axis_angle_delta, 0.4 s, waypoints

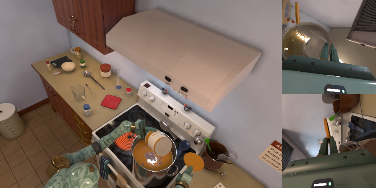R 579 -277 360, 95 19 -26, -26 -5 -97, 8. L 564 -3 453, 31 -87 38, 14 44 89, 7. Base. Camera 7 -360 1375, 54 48 -69, 71 -70 7

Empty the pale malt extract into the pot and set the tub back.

right position: 0.0 0.0 0.0; gripper: 0.0
left position: 0.0 0.9 0.3; rotation: -0.94 0.33 0.01 4.6; gripper: 0.0
